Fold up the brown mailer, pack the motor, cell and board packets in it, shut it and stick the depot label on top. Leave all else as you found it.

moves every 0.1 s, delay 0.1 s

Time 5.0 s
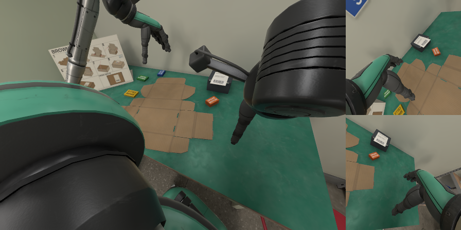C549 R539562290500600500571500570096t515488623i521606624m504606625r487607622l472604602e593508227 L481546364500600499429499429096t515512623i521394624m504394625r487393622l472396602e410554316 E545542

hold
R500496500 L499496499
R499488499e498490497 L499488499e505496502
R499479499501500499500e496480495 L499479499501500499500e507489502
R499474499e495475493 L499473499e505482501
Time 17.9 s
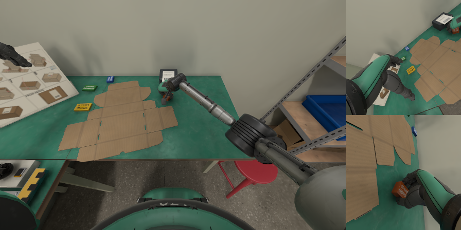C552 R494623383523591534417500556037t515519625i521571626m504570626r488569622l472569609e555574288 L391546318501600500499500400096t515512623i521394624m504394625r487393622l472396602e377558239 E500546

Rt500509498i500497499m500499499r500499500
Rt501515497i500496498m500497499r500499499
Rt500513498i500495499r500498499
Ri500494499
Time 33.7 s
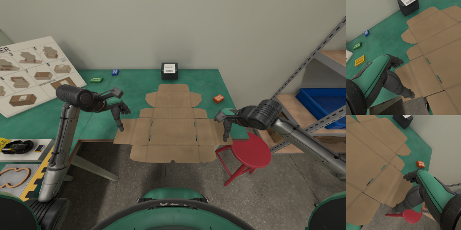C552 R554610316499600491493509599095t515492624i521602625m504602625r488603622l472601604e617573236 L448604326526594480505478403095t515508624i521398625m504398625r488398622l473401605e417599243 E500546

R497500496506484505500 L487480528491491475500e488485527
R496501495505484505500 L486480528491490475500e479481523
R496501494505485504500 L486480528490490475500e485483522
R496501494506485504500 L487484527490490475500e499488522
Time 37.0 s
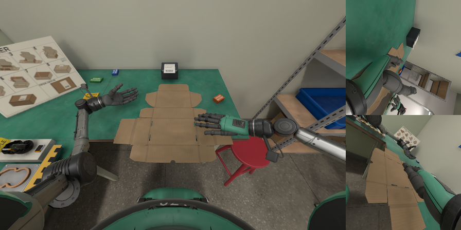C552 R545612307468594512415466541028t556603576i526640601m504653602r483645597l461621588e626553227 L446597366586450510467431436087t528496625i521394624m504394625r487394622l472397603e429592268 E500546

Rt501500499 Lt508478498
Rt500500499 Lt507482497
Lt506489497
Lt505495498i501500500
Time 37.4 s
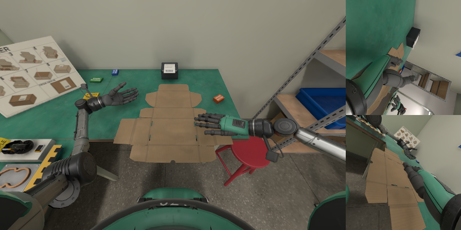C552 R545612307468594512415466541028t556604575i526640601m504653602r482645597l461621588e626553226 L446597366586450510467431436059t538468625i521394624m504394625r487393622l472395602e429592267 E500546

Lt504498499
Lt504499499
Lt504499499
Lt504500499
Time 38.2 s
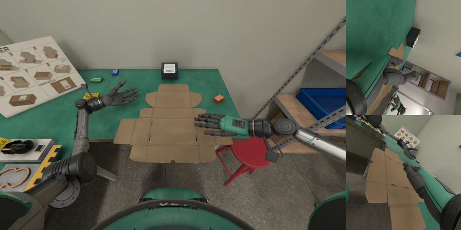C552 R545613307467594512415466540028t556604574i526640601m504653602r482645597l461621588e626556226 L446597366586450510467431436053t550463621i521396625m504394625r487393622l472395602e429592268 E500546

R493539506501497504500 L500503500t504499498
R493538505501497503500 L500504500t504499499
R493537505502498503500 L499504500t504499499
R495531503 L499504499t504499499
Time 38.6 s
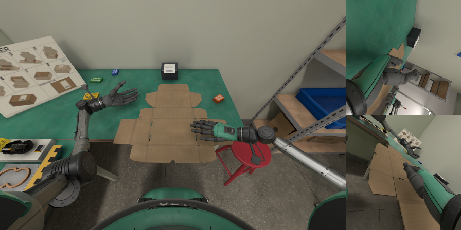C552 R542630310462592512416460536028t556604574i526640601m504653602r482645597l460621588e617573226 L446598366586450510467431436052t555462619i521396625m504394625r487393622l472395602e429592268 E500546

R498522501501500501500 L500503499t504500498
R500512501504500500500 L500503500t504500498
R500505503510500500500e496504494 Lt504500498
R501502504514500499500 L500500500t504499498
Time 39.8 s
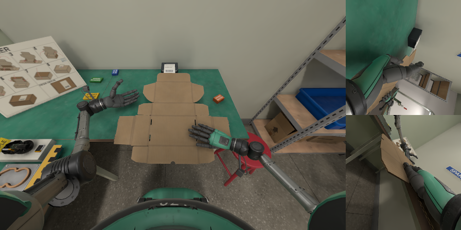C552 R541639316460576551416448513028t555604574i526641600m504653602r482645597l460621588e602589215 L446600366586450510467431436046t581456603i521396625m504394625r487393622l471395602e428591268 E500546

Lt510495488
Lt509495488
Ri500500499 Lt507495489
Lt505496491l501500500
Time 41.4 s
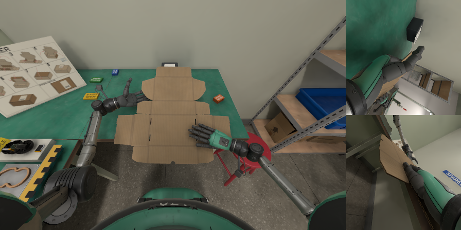C552 R541640317460575554416447512030t556603575i527644597m504653602r482645597l461621588e600590214 L464597365586450510467431436031t602441572i521396625m504394625r487393622l471396602e430597260 E500546

R500500495484500500500i500499501e519485515 Lt502502500i499497499
R500500495484500500500t500500499l499501498 Lt502503499i499496498
R500501495484501499500t501500499 Lt503504499i499494498
R500502494484502497500t500500499r500500501l499502497 Lt503504499i500495498
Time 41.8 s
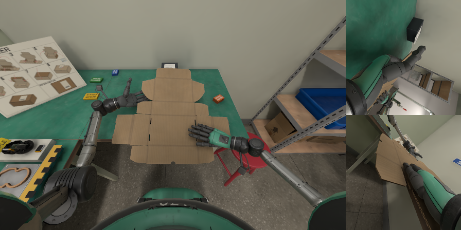C552 R541640314460585535416451523031t555604575i527644596m505654601r482645597l461621587e608584220 L464598365586450510467431436034t604443571i521393624m504394625r487393622l471396602e430597260 E500546

R500504492484504496500m499498503r500500501
R500505492484504494500i499498502r500499502 Lt502502499i501500500m501501500
R500506494488503494500m499496506l499502497 Li501504502m501503501
R500506496493502495500i499496505m498494507l499501497 Li501505502m502506502
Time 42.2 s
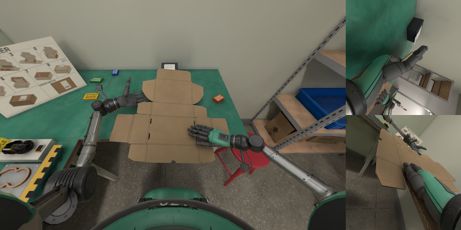C552 R541640311464592517416460537033t555604574i527646594m505657597r483648594l460623586e613579225 L464598365586450510467431436042t607447570i521389622m503391625r487393622l471396602e430597261 E500546

R500507498i499496504m498493508r499497504l499501497 Lt501501499i500508503m502509502
Ri499496505m498492509l499501496 Li500510503m502510502
Ri499496505m498491510r499497504l499502496 Li500508503m501508501
Rm497491510r499496504l499502496 Li500504501m500503500
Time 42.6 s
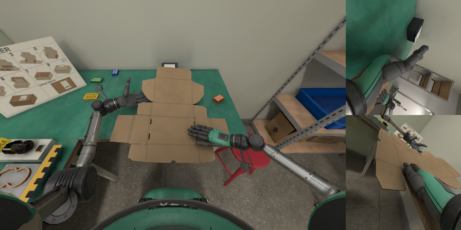C552 R541640310465592515416462539032t555604574i527645595m505656598r482648594l460624584e614577226 L464598365586450510467431436036t608448569i521397625m505397626r487393622l471396602e430597261 E500546

R501510499i499496505m497490510r499496505l500499501 Li501496498m499496498
R501513499i499496505m497490510r499496504l501498503 Li501490497m498491497
R501514499m497493506 Lt500499499i501490496m498489497
R501513498i500496505m498489510l501499502 Li501499500m499490498
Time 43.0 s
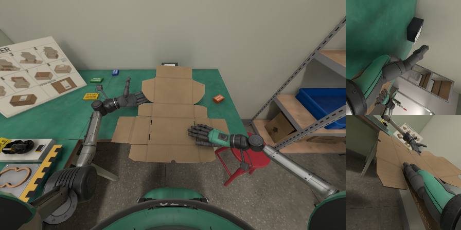C552 R541640310464592516417461539031t555604574i527645596m505655600r482646596l459624583e614578226 L464598365586450510467431436039t608448569i521395624m503394624r487393622l471396602e430597261 E500546

R501513498i500496505m498491508r500494506 Li500505502m501496500r500502501
R501514498i500496505m498492507 Lm502504502r501506502
R501514498i500495506m498490509 Li500506502m501508502r502508502
Rt502499500m498488511r500494507 Li500506502r502508502
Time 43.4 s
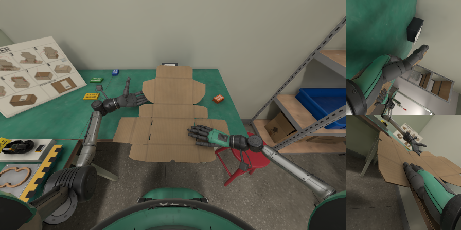C552 R541641311464592516417460539032t555604574i527646594m504656597r482647594l460624584e613579225 L464598365586450510467431436043t608447568i521393624m503387624r487392621l471396602e430597261 E500546

Ri500494507m498490511l500498502 Li500506502r502507501
Rt503499501r501494507 Li499506502r502505500
Rt504499501i500493507m498490512r501493508l500498503 Li499506502r502502500
R502514497t501499501i500492508 Lt501500499i499502500m500501500r501498499
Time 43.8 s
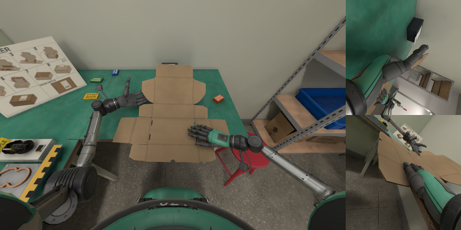C552 R541642311463592516417460539032t556604574i527646594m504656597r482647594l460624584e613579225 L464598365586450510467431436037t608447568i521398626m504393625r488397622l471396602e430597261 E500546

R502516497t499500501i500491509m498489513 Li500497499r500494499
Rt498500502m498487513r500492509 Li501491497r498494499
R502516497i500490511m498488513l500497503 Lt501500499i502491497r498498500
R502517497i500489511m498489512r500492509 Li503491497m500500501
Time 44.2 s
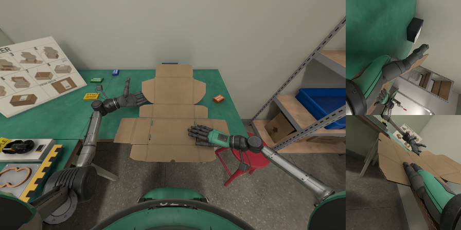C552 R541642311463591517417459539032t556604574i527645594m504656598r482647594l460624584e613579225 L464598365586450510467431436038t609447567i520396625m504393625r489392621l471396602e430597261 E500546

Rt500499501i500491509r500491510l500497503 Li502497499m501503502r500502501
R502517497i500491510m498488512 L501497499503502501500t500500499i500502501m501505502r500504501
Rt499499502i500490510m498487513r501490511 L503489494508507505500t501500498i499504502m501507502r500505502
Ri500488512r501489511l500497504 L504484490512511507500t500499498m501508501r500506501
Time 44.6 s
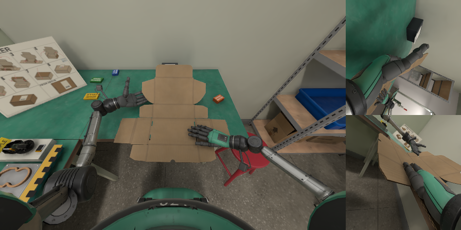C552 R541642311463591517418459539031t556604574i527645594m505656599r482647595l460623584e612580225 L464597365586451508467432435041t610447566i523390623m504392625r488392621l471396602e430597261 E500546

Rt498500502i500490511r501489511 L504483488513513508500t500499499i499502501m500507500r500505501
Ri500491510m498487513r501489511 L505485487513513508500t500499499m500504499r500502500
Ri500490511m498487513r500489512 L505487486513513508500t500499499m499499499r500498500
Rt499499501i499489511m498487514l500497503 L506490485513513508500m498493499r500495499
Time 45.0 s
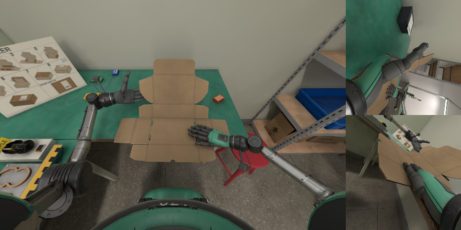C552 R541642311462591518418458539031t556604574i527645595m504655600r482646596l460623585e612580225 L465591358591462485463440429035t610446564i521394624m505399625r488397622l471396602e427594264 E500546

Rt500499501 L506492485514513508500m498491499r499493499
Rt499500501i500489511m498486514r501489511 L506495485515513508500t500500499m498493499r499495498
Rt498500501i500489511r501490510 L505498486515512507500t500500499m499497500r499499499
Rt498500501 L504501486515511506500m500502501r500503500
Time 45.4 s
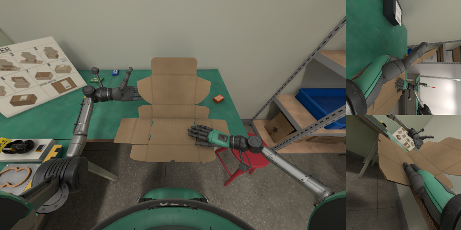C552 R541641311462591518418458539031t556604575i527644596m504655601r482646597l460623586e612580225 L467588350590479461456452424039t610445563i521394624m503389624r487389621l471396602e424591267 E500546

Rm498486514r501489511 L505502486516511506500m501504501r500504501
Rt499500501i499488511r501488511l500498502 L505502486517511506500i499501500m501505501
Rt498500501 L505502485517511505500t501500499i498502500m502505501r501504502
Ri499488512 L504504482516511505500i498500500m502506501
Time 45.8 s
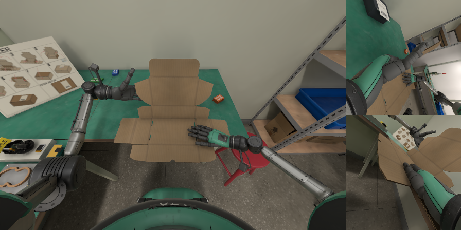C552 R541641311462591518418458539031t555604575i527644596m504654601r482645597l460622586e612580225 L469589343583499445448467422037t610445562i521394624m503392625r487392621l471396602e423591267 E500546

Rt498500501m498486513 L503508478517510505500i499495498r500501500
Rt498501500r501488512 L502508482513507503500t501500499m500502500r500499500
Ri500488512 L501504492506504501500i501496499m497500501
Rm498485514l500499501 Lt500500499i501499500m495498501r500499500
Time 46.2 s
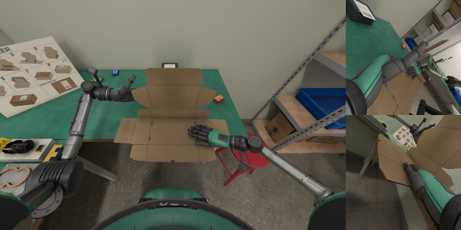C552 R541641311462591518418458538030t555604575i527644596m504654601r482645597l460622586e612580225 L469591334575518436439482423035t611445561i520395624m506396625r488394622l471396602e421592264 E500546

Rt499500500 Lt500499498m494497500
Lm495498500
Rm498484515 Lt499498499m498500499
Lt499499500m502502499
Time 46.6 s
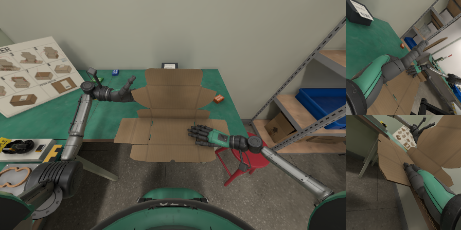C552 R541641311462591518418458538030t554604574i527644596m504654601r482645597l460622585e612580225 L469592333574519436438484423037t612445559i521394624m501391625r488393622l471396602e421592264 E500546

Rt499500500 L503502497503502503500t499499501i501500500m506504499
L505503488510505509500t499498500i501501500m507506500r500501499
Ri500487512 L507503482515508513500t500499500i501501500m507507501r500502499
Rm498483515r501487513 L509504481516509513500t500500499i501499499m504506502r500501500
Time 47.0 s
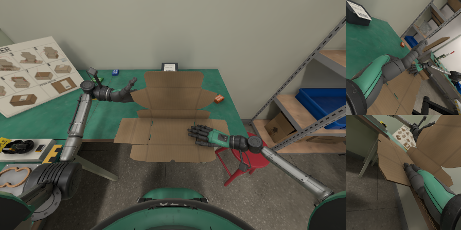C552 R541641311462591518418458538030t553604574i527644596m504654601r482645597l460622585e612580225 L470592331571528435436485424033t611443559i521395625m505394624r488393622l471396602e420592262 E500546

Rt501500500l500499501 L510505483516509513500t501501499i500494498m500503503r500499500
Rt502500500 L510506485515510513500i499494498m495500502
Rt502500500i499488512 L511507486515511512500t501500499i499495498m493496501r500499500
Rm498484515r501488512 L513510487516511512500i499500500m493491499
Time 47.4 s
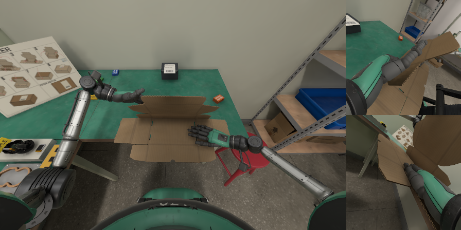C552 R541641311462591518418458538029t554604574i527643597m504653602r482645598l460622586e612580225 L473595323554556437429490430032t611443558i521394624m507398627r488394621l471396602e417593259 E500546

Rr501488511 L516513488516511511500t500500499i500501500m493489496
Rt501499500 L520516490516512510500t500502501m496493496
Ri500488511r501488511 L522518495514511509500t500501502m500498497
Rt501500500m498483516r501488512 L523519501512509508500t499499501i501505502m504504501
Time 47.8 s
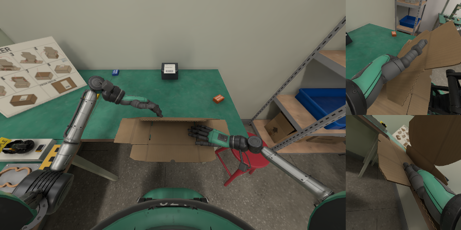C552 R541641311462591518418458538030t555604574i527644597m504654601r482645597l460622585e612580225 L478601317533578447420494441037t612443557i521395624m499388624r487393621l471396602e416593257 E500546

L522519506510508506500t499499500m505506502
Rt499500500 L519519509508507505500t500500501i501506502
Rt499500500i499488512 L515517510506505504500t500499500i500501500
L512516510505505504500i499495499
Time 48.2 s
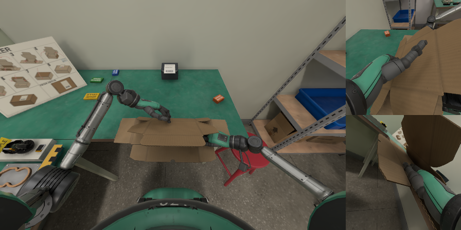C552 R541641311462591518418458539030t556604574i527643597m504654601r482645597l460622585e612580225 L487608319520588458413495450031t611443559i522401626m504393625r488393621l471396602e419593260 E500546

Rm498482516 L510517510506506505500t500501500i497491498
Rr502488511l500500501 L507518508508508507500i494489496
L505518504509510508500t500501501i493487495
Rr502488511 L502517501509511510500i493490495
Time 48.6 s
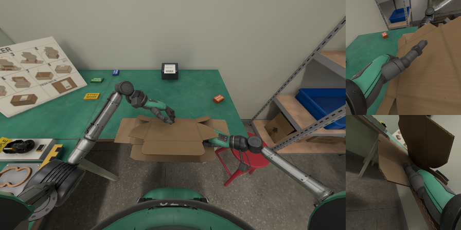C552 R541641312462591518418458539030t555604574i526643597m504654602r482645598l460623585e612580225 L491613323512594467409497458033t611444559i522398625m504393625r488393621l471396602e421593264 E500546

Rl501500500 L501515499509511511500t500499500i497498499m500502501
Ri500488511l501500500 L500516497508511511500i503504502m501505504
Rl500499501 L499516496505509509500t500500499i507507504m503505504
Rl499500499 L499515497500505507500t500501500i507507503m505505504l501500501
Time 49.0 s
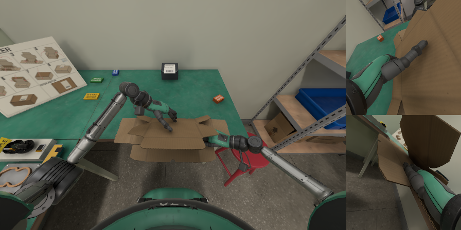C552 R541641311462591518418458539030t555604574i527643597m504654602r482645598l461622586e612580225 L491615324500599484405495471038t611443559i516389622m502390624r488393621l471396602e420592264 E500546

L499515496t500501500m507509503
Lt500500501m507512502l501500500
Lt500499500m506513502
Rl499501498 L499515495495503507500
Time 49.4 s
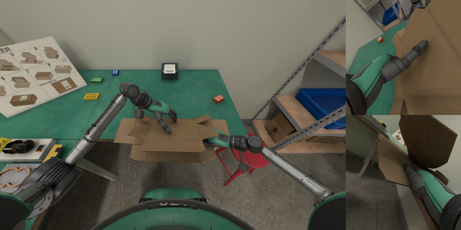C552 R541641311462591518418458538029t555604574i527643597m504653602r482644598l460622587e612580225 L491615325499599489404496472039t611444559i518389622m504390625r488393621l471397603e419592264 E500546

Lt500500499m505513502
Rl499501497 L499515494t500501500
Lt500501500m504513502
Rl500501497 Lt500500501m503513502
Rr501489511l500501497 Lt500499500
